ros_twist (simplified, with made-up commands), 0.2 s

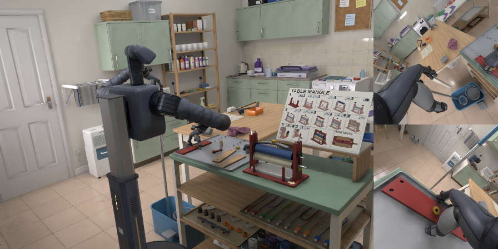R 488 71 19, 0 1 -100, -1 100 1, 69, tips 15 5 125, 24 89 125, 6 89 125, -10 40 66, -21 39 60. L 410 345 388, 0 1 -100, -100 0 0, 75, tips 15 -2 125, 24 -92 125, 6 -92 126, -10 -40 66, -21 -40 59. Base. Camera -815 -1355 701, 63 73 -26, 74 -67 -8

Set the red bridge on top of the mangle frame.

right_twist: {linear: {x: 0.000, y: -0.005, z: -0.006}, angular: {x: 0.00, y: 0.00, z: 0.00}}
right_gripper: {position: 0.064}
right_thumb: {thumb_x: 0.000, thumb_y: 0.022, thumb_z: 0.000}
right_index: {index_x: 0.000, index_y: 0.000, index_z: 0.000}
right_middle: {middle_x: 0.000, middle_y: 0.000, middle_z: 0.000}
right_ring: {ring_x: 0.000, ring_y: 0.000, ring_z: 0.000}
right_little: {little_x: 0.000, little_y: 0.000, little_z: 0.000}
left_twist: {linear: {x: 0.000, y: 0.000, z: 0.000}, angular: {x: 0.00, y: 0.00, z: 0.00}}
left_gripper: {position: 0.075}
left_thumb: {thumb_x: 0.000, thumb_y: 0.000, thumb_z: 0.000}
left_index: {index_x: 0.000, index_y: 0.000, index_z: 0.000}
left_middle: {middle_x: 0.000, middle_y: 0.000, middle_z: 0.000}
left_ring: {ring_x: 0.000, ring_y: 0.000, ring_z: 0.000}
left_little: {little_x: 0.000, little_y: 0.000, little_z: 0.000}
cmd_vel: {linear: {x: 0.000, y: 0.000}, angular: {z: 0.00}}
